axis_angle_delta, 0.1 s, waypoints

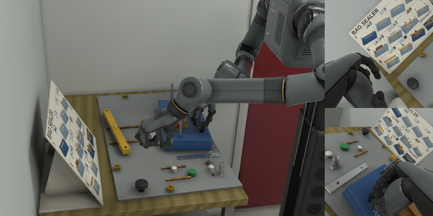R 366 41 100, -1 1 -100, 91 41 -1, 17, tips 17 30 123, 25 63 125, 6 64 124, -14 43 56. L 560 401 209, -1 0 -100, -100 0 1, 14, tips 17 -25 107, 26 -67 109, 6 -43 75, -13 -40 66. Base. Camera 591 1430 840, -4 -90 -44, -100 3 3

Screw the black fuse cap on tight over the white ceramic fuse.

right position: 0.2 0.0 0.0; rotation: -0.01 -0.01 -1.00 39.5; gripper: 0.3; thumb: 0.2 1.3 -0.4; index: -0.1 -0.8 -0.2; middle: 0.0 -0.6 -0.2; ring: 0.0 0.0 0.0
left position: 0.0 0.0 -0.1; rotation: -0.04 0.05 1.00 0.5; gripper: 1.5; thumb: 0.0 0.1 0.0; index: 0.0 0.1 0.0; middle: 0.0 0.0 -0.2; ring: 0.0 0.0 0.0
base: 0.0 0.0 0.0
